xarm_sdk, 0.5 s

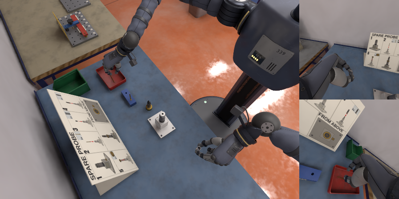R 537 -493 931, 2 -9 -100, 93 -37 5, 5, tips 15 32 124, 15 61 125, 6 44 74, -10 40 66, -21 39 59. L 535 66 1054, 24 -56 -79, -92 -40 0, 2, tips 15 -35 124, 16 -58 126, 7 -45 63, -10 -43 56, -22 -42 51. Base. Camera 768 80 1723, -30 -37 -88, -76 65 -1
right.set_servo_cartesian([537.3, -493.0, 930.6, 177.0, 4.6, 67.8])
right.set_gripper_position(46)
right.move_thumb(14.9, 32.1, 124.3)
right.move_index(15.5, 61.1, 125.1)
right.move_middle(6.5, 43.6, 73.8)
right.move_ring(-9.6, 40.2, 65.8)
right.move_little(-21.0, 39.2, 59.5)
left.set_servo_cartesian([534.8, 66.3, 1054.3, 179.7, -37.7, -66.5])
left.set_gripper_position(16)
left.move_thumb(15.4, -34.9, 124.1)
left.move_index(15.9, -58.4, 125.6)
left.move_middle(6.5, -45.1, 63.1)
left.move_ring(-10.1, -43.1, 55.7)
left.move_little(-21.9, -41.6, 51.2)
base.move(0.0, 0.0, 0.0)

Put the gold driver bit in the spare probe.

right.set_servo_cartesian([531.8, -442.5, 944.3, 177.0, -15.6, 60.6])
right.set_gripper_position(51)
right.move_thumb(14.9, 32.0, 124.3)
right.move_index(15.1, 61.2, 125.1)
right.move_middle(6.4, 43.6, 73.9)
right.move_little(-21.6, 39.2, 59.0)
left.set_servo_cartesian([535.0, 66.6, 1054.2, 179.7, -37.7, -66.4])
left.set_gripper_position(0)
left.move_thumb(16.7, -46.5, 120.2)
left.move_index(17.8, -48.0, 121.4)
left.move_middle(6.5, -45.2, 63.1)
left.move_ring(-10.2, -43.4, 55.4)
left.move_little(-21.3, -40.9, 51.5)
base.move(0.1, 0.0, 0.0)
